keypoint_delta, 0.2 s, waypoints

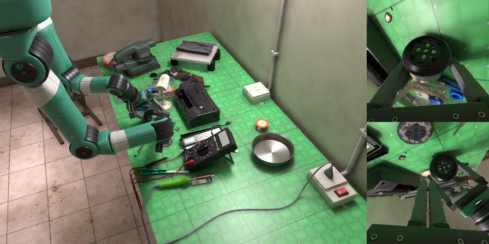R -122 834 926, -8 57 82, -95 -28 10, 4. L -174 889 1021, 39 86 32, -90 43 -7, 80. Base. Camera 923, -4 68 74, 100 5 0

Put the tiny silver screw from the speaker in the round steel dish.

R512473483559485500548507499 L500501500495501500503497500 B500500500
